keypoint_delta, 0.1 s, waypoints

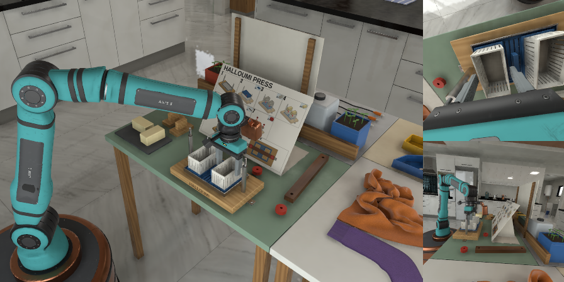R 57 817 984, 0 100 0, -73 0 68, 70. Camera 913, 0 59 81, 100 0 0

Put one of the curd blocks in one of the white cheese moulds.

R493451521500501500500501500
